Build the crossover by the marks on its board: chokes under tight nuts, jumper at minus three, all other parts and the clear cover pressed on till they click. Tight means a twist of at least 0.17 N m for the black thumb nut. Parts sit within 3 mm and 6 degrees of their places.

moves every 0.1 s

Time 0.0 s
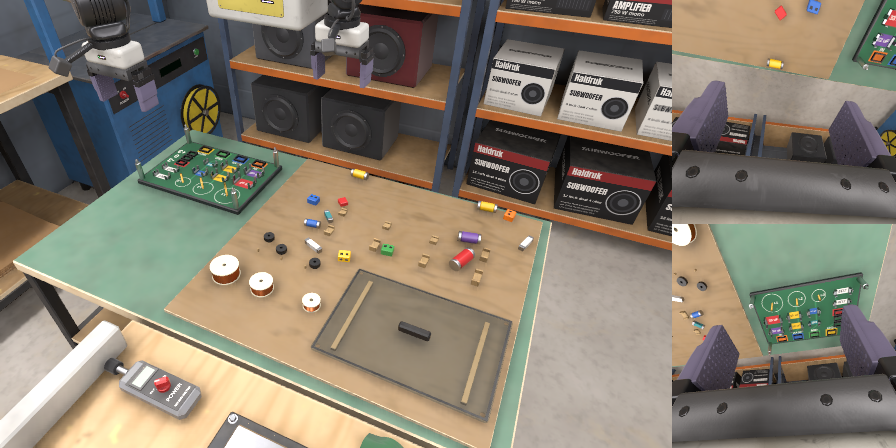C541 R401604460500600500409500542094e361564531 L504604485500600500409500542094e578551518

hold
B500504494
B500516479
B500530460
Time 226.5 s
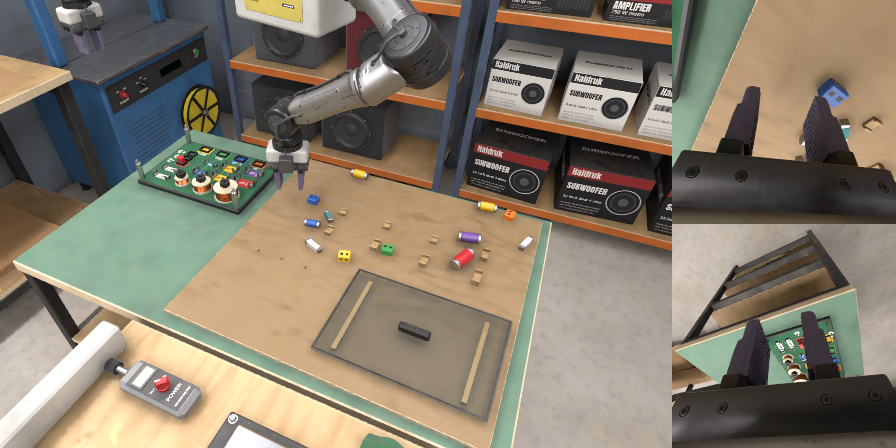C541 R337618564500600500560500580032e329578645 L474671483499600501599501488042e540580462

L528508485499531500500e531500510
L519510489499524500500e518505508
L512511494500517499500e512506505
L506507498500509500500e505505503
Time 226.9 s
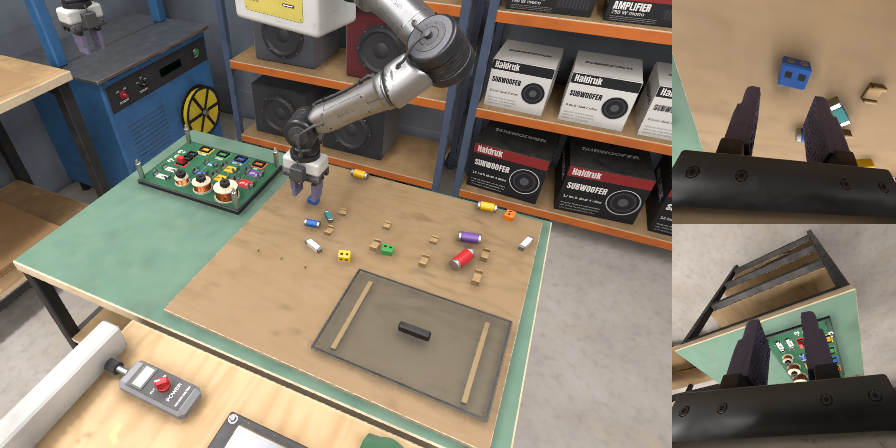C541 R337618564500600500560500580032e329578645 L483675478500600500589500454042e549582465

L501503499500503500500e502503501
hold
hold
hold
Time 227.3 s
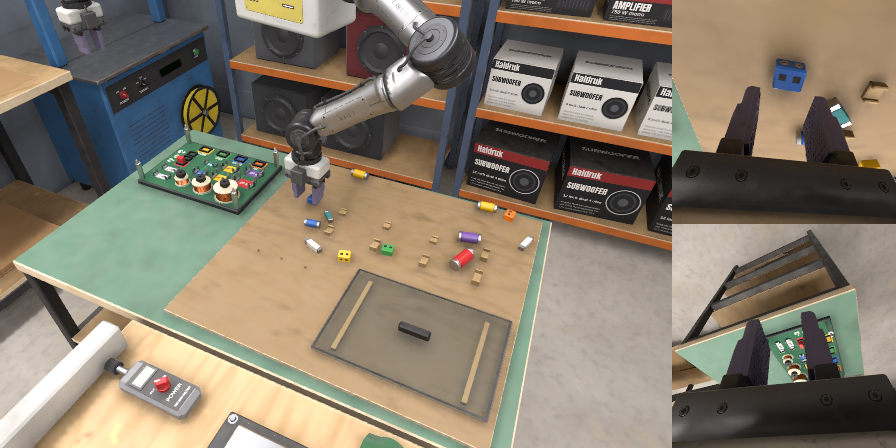C541 R337618564500600500560500580032e329578645 L483676478500600500588500452042e550583466

L500504500
L501509500
L501514500
L500515500
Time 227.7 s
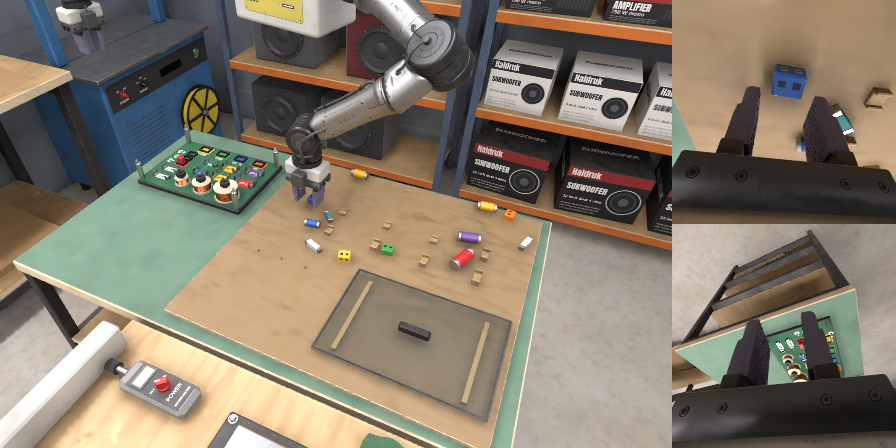C541 R337618564500600500560500580032e329578645 L484679478500600500588500452042e549584465

L500512500
L500509500
hold
hold
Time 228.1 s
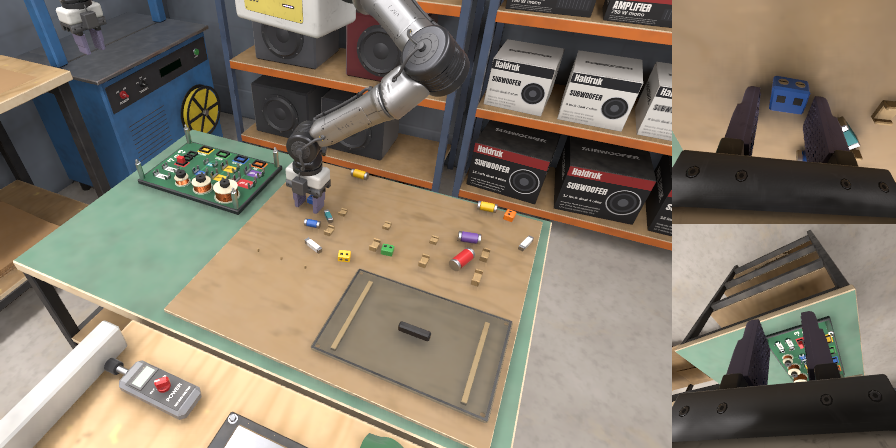C541 R337618564500600500560500580032e329578645 L484683478500600500588500452042e547586465

hold
L500500500500500500460
L500500500500500500460
L500500500500500500460
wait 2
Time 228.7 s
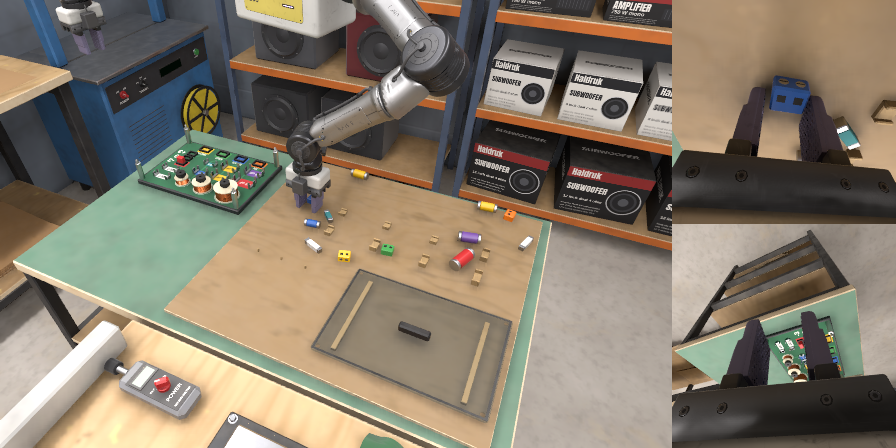C541 R337618564500600500560500580032e329578645 L484683478500600500588500452029e547586465

L500500500500500500466
hold
hold
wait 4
R504500491499498498509 L500491500
